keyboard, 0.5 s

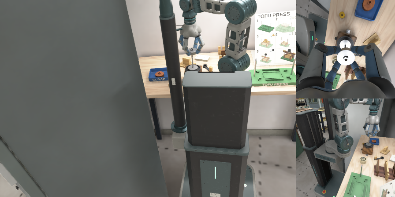R 128 688 1250, 0 100 1, 61 0 80, 50, tips 0 -33 157, 35 0 157, 0 35 157, -34 0 157. Base. Camera 891, -10 62 78, 99 17 0

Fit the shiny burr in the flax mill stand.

> f8 s2 e1 x15 thumb 0 -1 1 index -1 1 0 ring 0 1 1
